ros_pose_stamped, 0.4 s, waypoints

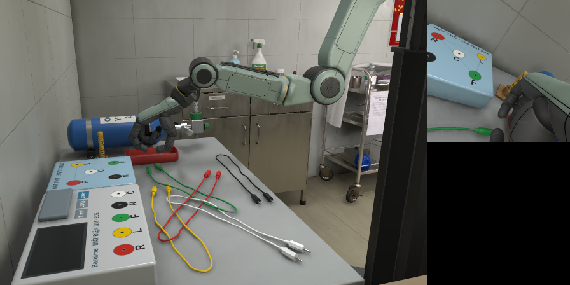R 697 -4 60, 8 1 -100, 96 -26 8, 9, tips 22 36 129, 24 76 131, 8 52 90, -13 48 79. Base. Camera 679 1000 385, -15 -95 -29, -99 15 0
pose: {position: {x: 0.6974, y: -0.0040, z: 0.0595}, orientation: {x: 0.792, y: 0.609, z: 0.036, w: 0.020}}
gripper: {position: 0.0093}
thumb: {thumb_x: 0.0223, thumb_y: 0.0359, thumb_z: 0.1285}
index: {index_x: 0.0238, index_y: 0.0762, index_z: 0.1308}
middle: {middle_x: 0.0080, middle_y: 0.0525, middle_z: 0.0898}
ring: {ring_x: -0.0131, ring_y: 0.0481, ring_z: 0.0792}
base: {forward: 0.0000, left: 0.0000, turn_left: 0.000}

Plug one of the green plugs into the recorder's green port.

pose: {position: {x: 0.6972, y: -0.0037, z: 0.0293}, orientation: {x: 0.793, y: 0.607, z: 0.039, w: 0.023}}
gripper: {position: 0.0091}
thumb: {thumb_x: 0.0224, thumb_y: 0.0357, thumb_z: 0.1286}
index: {index_x: 0.0239, index_y: 0.0764, index_z: 0.1306}
middle: {middle_x: 0.0080, middle_y: 0.0525, middle_z: 0.0899}
